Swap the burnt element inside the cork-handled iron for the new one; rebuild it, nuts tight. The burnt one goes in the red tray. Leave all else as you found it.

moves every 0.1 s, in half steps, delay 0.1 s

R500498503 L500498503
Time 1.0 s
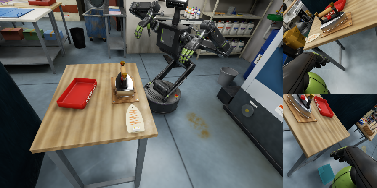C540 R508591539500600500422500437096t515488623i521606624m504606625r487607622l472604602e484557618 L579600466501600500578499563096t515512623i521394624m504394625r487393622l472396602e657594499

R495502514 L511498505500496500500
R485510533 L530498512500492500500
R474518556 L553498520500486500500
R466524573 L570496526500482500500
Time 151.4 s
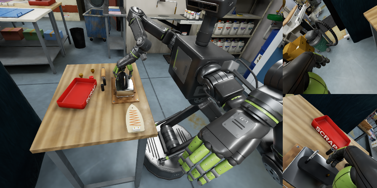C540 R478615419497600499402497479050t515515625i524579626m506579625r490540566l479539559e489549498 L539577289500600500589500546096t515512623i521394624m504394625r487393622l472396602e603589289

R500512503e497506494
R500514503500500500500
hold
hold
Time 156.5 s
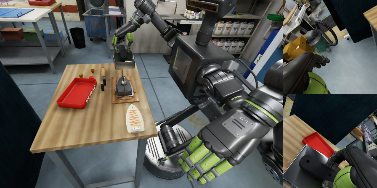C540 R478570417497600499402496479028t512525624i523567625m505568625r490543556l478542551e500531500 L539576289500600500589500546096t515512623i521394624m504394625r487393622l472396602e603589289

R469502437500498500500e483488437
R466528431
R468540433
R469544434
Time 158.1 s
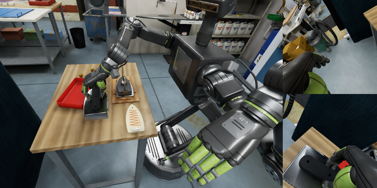C540 R453609362497600499403497478028t513525624i523567625m505568625r490543556l478542551e485558447 L539577288500600500589500546096t515512623i521394624m504394625r487393622l472396602e603589289

R503568503499498501500e484574499
R503554503e491558497
R503538503e496544496
R503526503500500500500e499528496
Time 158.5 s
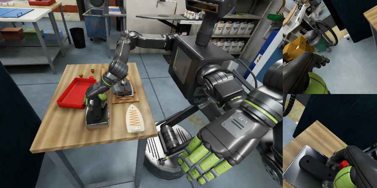C540 R453622362497600499403497477028t513525624i523567625m505568625r490543556l478542551e483571447 L539577289500600500589500546096t515512623i521394624m504394625r487393622l472396602e603589289

Re500514494
R500500503
hold
hold
R501500501t505530489i499484495m501485494
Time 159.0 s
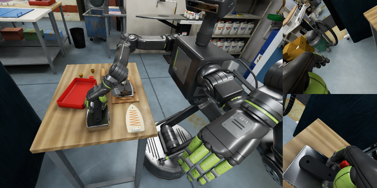C540 R453624362497600499403497477028t513525624i523567625m505568625r490543556l478542551e483573447 L539577289500600500589500546096t515512623i521394624m504394625r487393622l472396602e603589289

Rt501511498i500494499m500495499
Rt500499500i500501500m499501500
Rt500497500i499503500m499503500
Rt500496500i499505500m500505500
Rt501488500i500513500m501513500r500498504l500499501
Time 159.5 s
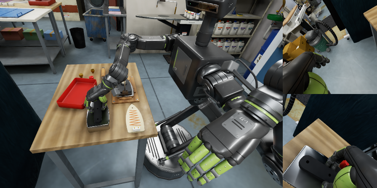C540 R453624362497600499403497477034t512522624i523571626m505572625r490543556l478542551e483573447 L539577288500600500589500546096t515512623i521394624m504394625r487393622l472396602e603589289

Rt502487500i501509500m501509500r500499503l501498505
Rt503488500m501504500r500498507l500499504
Rt503493500i501500500r500500504l500499502
R503500503r500500503l500500502
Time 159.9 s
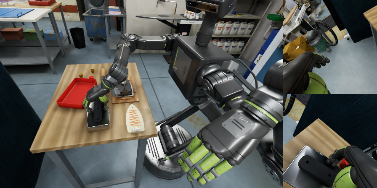C540 R453624362497600499403497477055t515511624i524580626m506580625r490541562l478540555e483573447 L539577289500600500589500546096t515512623i521394624m504394625r487393622l472396602e603589289

Rr500500502
Rt501500501r500500502
Rr500500502l500500502
Rt501502501
Rt500502500r500499501
R500496503t500502500r500499501l501500501
R500472503t500503500
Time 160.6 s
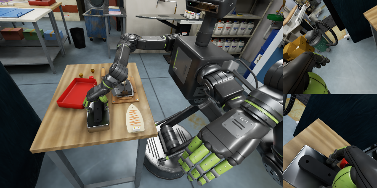C540 R453624362497600499403497477053t516511625i524580626m506580625r490541566l478540559e483573447 L539577289500600500589500546096t515512623i521394624m504394625r487393622l472396602e603589289

R501442504t499502500l501499501
R509418520t499502500
R519414538
R528424560500502500500
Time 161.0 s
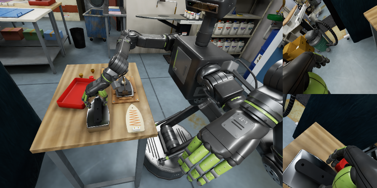C540 R454611365497600499403497477051t515514625i524580626m506580625r490540566l479539560e482564451 L539577288500600500589500546096t515512623i521394624m504394625r487393622l472396602e603589289

R537442580
R540456591
R541462593501502499500
R543464594
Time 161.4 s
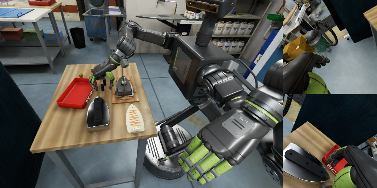C540 R462599382496600499402496478051t515514625i524580626m506580625r490540566l479539560e481558468 L539577289500600500589500546096t515512623i521394624m504394625r487393622l472396602e603589289

R543464594e503490578
R543464594e507492576
R543466594503502497500e513486579
R543474597
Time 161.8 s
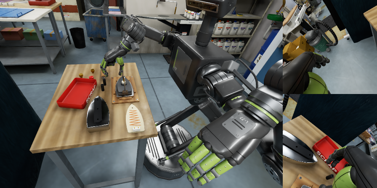C540 R471592402496600499402496479050t515514625i524580626m506580625r490540566l479539560e483555485 L539577289500600500589500546096t515512623i521394624m504394625r487393622l472396602e603589289

R540488591e525486580
R529518567e524490565
R518542539e511508538
R507534515e500512514
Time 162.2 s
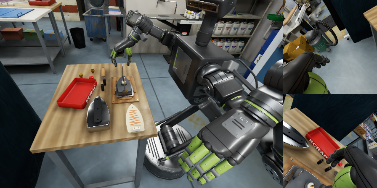C540 R478592418497600500402497480050t515514625i524580626m506580625r490540566l479539560e487554499 L539576289500600500589500546096t515512623i521394624m504394625r487393622l472396602e603589289

R501512504
hold
R500498503
R500500503t500494500i500506500m500506500
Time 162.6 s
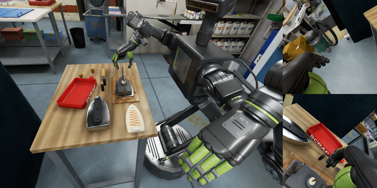C540 R478596419497600500402498480050t515514625i524580626m506580625r490540566l479539560e487555500 L539577288500600500589500546096t515512623i521394624m504394625r487393622l472396602e603589289

R500510503t500482500i500518500m500518500
R500522503t500478499i500519500m500521500
R500526503i500514499
R500526503499502499500t500493499i500506499
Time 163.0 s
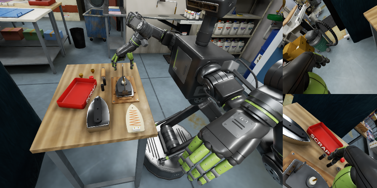C540 R478599419498600500402498480089t515495625i524598626m506599626r490540566l479539560e486557500 L539577289500600500589500546096t515512623i521394624m504394625r487393622l472396602e603589289

R500526503
R501528501
R501526501
R501526501
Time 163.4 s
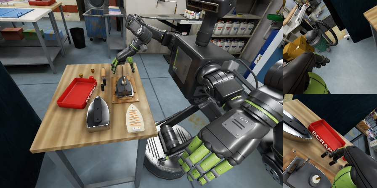C540 R478605419498600500402498481096t515491624i524602625m506602626r490540566l479539560e485560500 L539577289500600500589500546096t515512623i521394624m504394625r487393622l472396602e603589289

R500526503
R500526503
R500526503
R499526501
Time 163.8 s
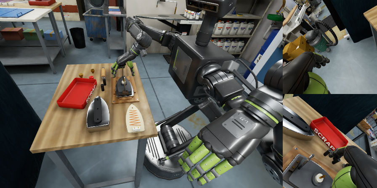C540 R479611419498600500402498480096t515491624i524602625m506602626r490540566l479539560e485564500 L539577289500600500589500546096t515512623i521394624m504394625r487393622l472396602e603589289

R499524501
R501526501
R501526501
R500526503
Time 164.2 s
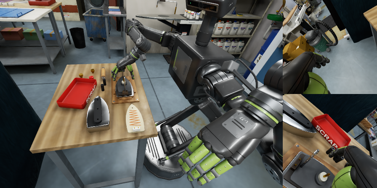C540 R478617419498600500402498480096t515491624i524602625m506602626r490540566l479539560e484567499 L539577289500600500589500546096t515512623i521394624m504394625r487393622l472396602e603589289

R500526503
R500524503
R501514501
hold
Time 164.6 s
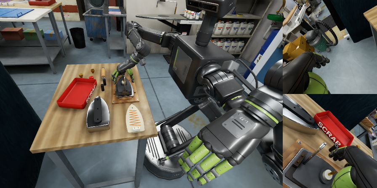C540 R478622419498600500402498481096t515491624i524602625m506602626r490540566l479539560e484570499 L539577289500600500589500546096t515512623i521394624m504394625r487393622l472396602e603589289

hold
hold
R499506501
R499516501500498503500
R500520503
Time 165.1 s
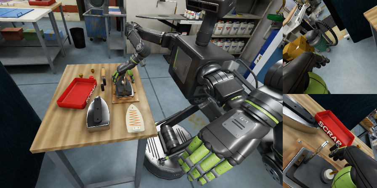C540 R478623419498600500402498480096t515491624i524602625m506602626r490540566l479539560e484571499 L539577289500600500589500546096t515512623i521394624m504394625r487393622l472396602e603589289

R500516503500500500500
R500510503
hold
hold
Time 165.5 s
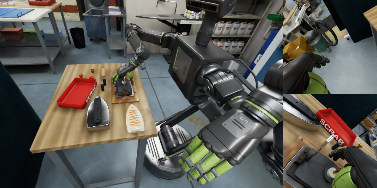C540 R478627419497600500402497480096t515491624i524602625m506602626r490540566l479539560e483573499 L539577289500600500589500546096t515512623i521394624m504394625r487393622l472396602e603589289

hold
Rt500514500i500487500m500489499
Rm500489499
Rt500511500i500490500m500489500
Rt500516501i499495501r500500499l500500499
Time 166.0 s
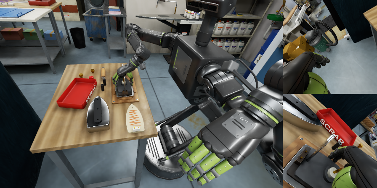C540 R478627419497600500402497480077t515500624i524593625m506592625r490540566l479539560e483573499 L539577289500600500589500546096t515512623i521394624m504394625r487393622l472396602e603589289

Rt502542496i498481501m500483499r500500497l500500498
Rt505563485i497469499m500473495l501500497
Rt505564481i498467497m499470493r500500497
Rt506566477i498463495m499467492r500500497l501501497
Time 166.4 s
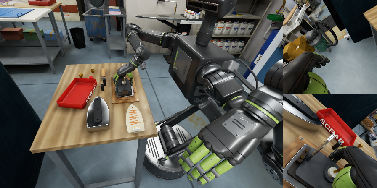C540 R479627419497600500402497480074t515503625i524592626m506591625r490540563l479539557e483573499 L539576289500600500589500546096t515512623i521394624m504394625r487393622l472396602e603589289

Rt506566476i498462494r500500497
Rr500500497l500500498
Ri497464495r500500497l500500498
hold
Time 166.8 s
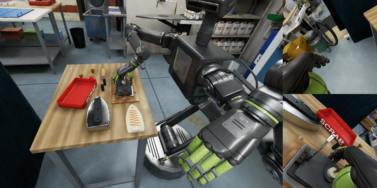C540 R478627419498600500402498480073t515502625i524591626m506590625r490540560l479539554e483573499 L539577289500600500589500546096t515512623i521394624m504394625r487393622l472396602e603589289

Rr500501498l500501498
hold
hold
Rr499501499l500501499
hold
hold
Rr500501499
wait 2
R500498503
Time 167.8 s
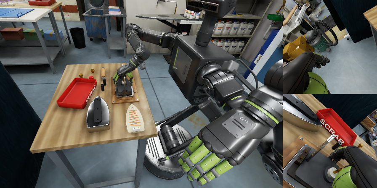C540 R478627419498600500402498480073t515503625i523591626m505590625r490542556l478541551e483573499 L539577289500600500589500546096t515512623i521394624m504394625r487393622l472396602e603589289

R500492503
R500484503
R500472500
R500466500
R501470501
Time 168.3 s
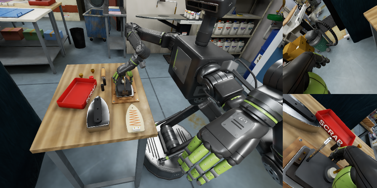C540 R478623419498600500402498480073t515503625i523591626m505590625r490542556l478541551e484571499 L539577289500600500589500546096t515512623i521394624m504394625r487393622l472396602e603589289

hold
R501490501
hold
R501490501
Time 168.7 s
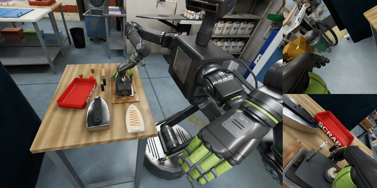C540 R478622419497600500402497480073t515503625i523591626m505590625r490542556l478541551e484570499 L539577289500600500589500546096t515512623i521394624m504394625r487393622l472396602e603589289

R501482501
R501470501
R501454501500500497500
R501440501
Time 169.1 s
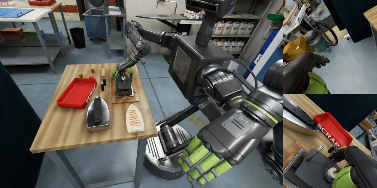C540 R478617419498600500402498480073t515503625i523591626m505590625r490542556l478541551e484567499 L539577289500600500589500546096t515512623i521394624m504394625r487393622l472396602e603589289

R500430503500500500500
R501428501
R501428501e510456501
R501428501
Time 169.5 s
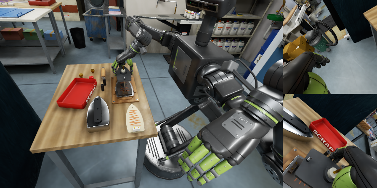C540 R478603419498600500402498480073t515503625i523591626m505590625r490542556l478541551e486559500 L539577289500600500589500546096t515512623i521394624m504394625r487393622l472396602e603589289

R503424503
R501420504
R497420517
R495430534
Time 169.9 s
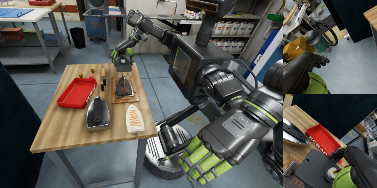C540 R478587420498600500402498480073t515503625i523591626m505590625r490542556l478541551e489551501 L539577288500600500589500546096t515512623i521394624m504394625r487393622l472396602e603589289

R490462560497500500500
R486496578
R486520587496500499500
R486524584
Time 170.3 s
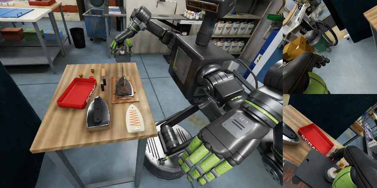C540 R475585435499600498402498480073t514503625i523591626m505590625r490542556l478541551e495556516 L539576289500600500589500546096t515512623i521394624m504394625r487393622l472396602e603589289

R486528581497500500500
R486526578497500500500
R486528581497500500500
R486528581497500500500
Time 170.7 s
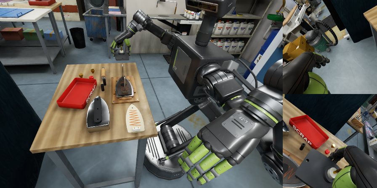C540 R471592452499600496402498480073t514503625i523591626m505590625r490542556l478541551e508566533 L539577289500600500589500546096t515512623i521394624m504394625r487393622l472396602e603589289

R486536575
R487546568497500500500
R491558550
R495570528
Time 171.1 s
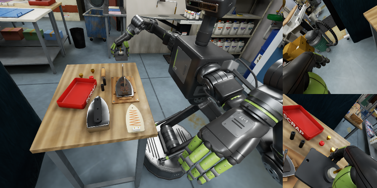C540 R469604466499600494402498480073t514503625i523591626m505590625r490542556l478541551e523574543 L539576289500600500589500546096t515512623i521394624m504394625r487393622l472396602e603589289

R497578511
R500578503
R501574499
R501568499
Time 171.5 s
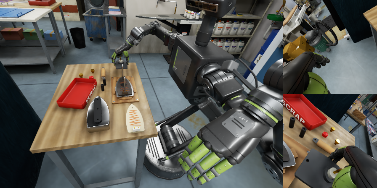C540 R468622468499600494402498480073t514503625i523591626m505590625r490542556l478541551e527578545 L539576289500600500589500546096t515512623i521394624m504394625r487393622l472396602e603589289

R500552500
R500536500
R500522500
R501516499
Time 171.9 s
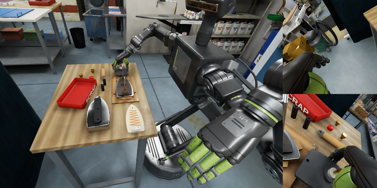C540 R468632468499600494402498480073t514503625i523591626m505590625r490542556l478541551e527580545 L539576289500600500589500546096t515512623i521394624m504394625r487393622l472396602e603589289

R500506500
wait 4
R500496500
hold
hold
R501500499t503538495i499481499m500483497
Rt500499500i500499500m500499500
Rt500498500i500502500m500502500
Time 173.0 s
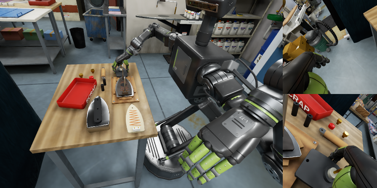C540 R468634467499600494402498480074t514502625i523592626m505591625r490542556l478541551e527580545 L539576289500600500589500546096t515512623i521394624m504394625r487393622l472396602e603589289

Rt500496500i500504500m500503500
Rt501493500i500507501m500512500r500499502l500499502
Rt501491499i500508500m501512500r500497503l501497503
R499500501t501496499m501507499r500499506l500498505
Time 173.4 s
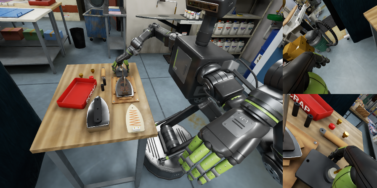C540 R468633467499600494402498480090t514494625i523600626m505599626r490541558l478541552e527580545 L539576289500600500589500546096t515512623i521394624m504394625r487393622l472396602e603589289

Rm501501500r500500504
Rm500499500r500500503l500500502
Rt500499500r500500502l501500502
Rr500500502
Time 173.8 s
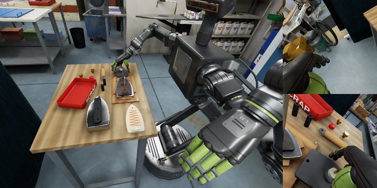C540 R468634467499600494402498480095t515492624i523602626m506603625r490540563l478539557e527580545 L539576289500600500589500546096t515512623i521394624m504394625r487393622l472396602e603589289

Rr500500502l501500502
Rr500500502
R500486500r500500502l500500501
R500464500l500500501
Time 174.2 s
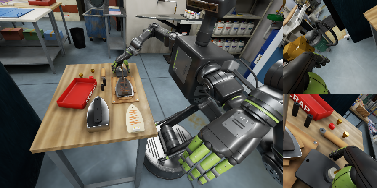C540 R468633467499600494402498480096t515491624i523602626m506603625r490540566l479539559e527580545 L539576289500600500589500546096t515512623i521394624m504394625r487393622l472396602e603589289

R499438501
R499418501e500478500 Le500498500
R503410491
R507412473
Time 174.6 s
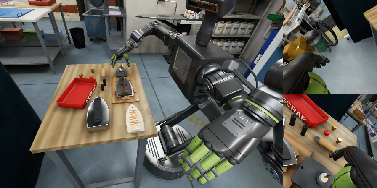C540 R468616467499600494402497480096t515491624i523602626m506603625r490540566l479539560e526576545 L539576289500600500589500546096t515512623i521394624m504394625r487393622l472396602e603589289

R509428450501500499500
R512448428
R514462413
R517472411503500500500e413464429
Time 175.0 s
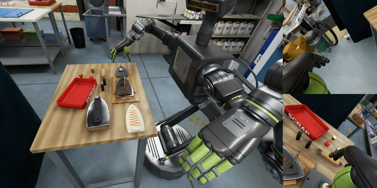C540 R471604452499600494402498480096t515491624i523602626m506603625r490540566l479539560e510571535 L539576289500600500589500546096t515512623i521394624m504394625r487393622l472396602e603589289

R520476408
R520476408
R518476409501500501500
R517478411
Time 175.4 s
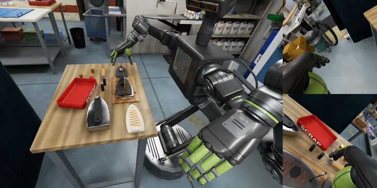C540 R476599432499600497402498480096t515491624i523602626m506603625r490540566l479539560e493563515 L539577289500600500589500546096t515512623i521394624m504394625r487393622l472396602e603589289

R514480422
R512484439
R508488463500500500500
R505494486
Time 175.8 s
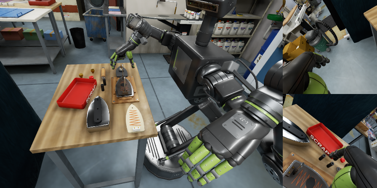C540 R478596418498600497402498480096t515491624i523602626m506603625r490540566l479539560e486558500 L539577288500600500589500546096t515512623i521394624m504394625r487393622l472396602e603589289

hold
hold
hold
hold
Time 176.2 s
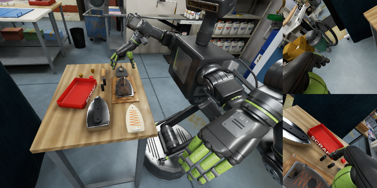C540 R479595418498600497402498480096t515491624i523602626m506603625r490540566l479539560e486558499 L539576289500600500589500546096t515512623i521394624m504394625r487393622l472396602e603589289

R500522503t500503500i500497500m500497500e500504503
R500548503t500514503i500496501m500493501r500500499l500500499
R499564504t500502500i500499499m500497500r499500500l500501500
R500572503t500513501i500495501m500493500r500500499l500500499
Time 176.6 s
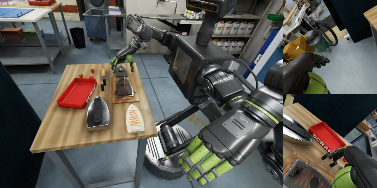C540 R478604418498600497402498480084t515499626i523599626m506598626r490540566l479539559e485561500 L539577289500600500589500546096t515512623i521394624m504394625r487393622l472396602e603589289

R500576503t501527500i500487502m500487499r500500497l501500498
R500574503500498500500t500494499i500502500m500503500r500500501l500500501
R500566503
R501554501500500500500r500500502
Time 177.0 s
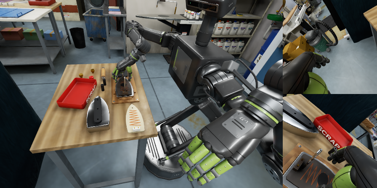C540 R478620418499600497402498479081t515501626i523597627m506597626r490540566l478539559e484571500 L539577289500600500589500546096t515512623i521394624m504394625r487393622l472396602e603589289

R501530501i500502499
R500510503
hold
hold
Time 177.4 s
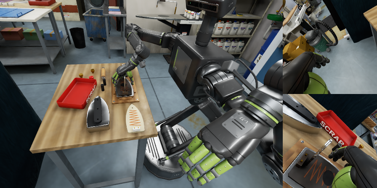C540 R478625418499600497402498480090t515494625i523599626m506599626r490540566l478539560e484573500 L539577289500600500589500546096t515512623i521394624m504394625r487393622l472396602e603589289

hold
hold
hold
R500496503
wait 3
R501506501
R501510501
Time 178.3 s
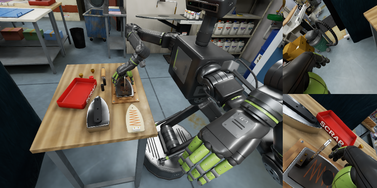C540 R478624418499600497402498480090t515494625i523599626m506599626r490540566l478539560e484573500 L539577289500600500589500546096t515512623i521394624m504394625r487393622l472396602e603589289

R501514501
R501514501
R501514501
R501512501
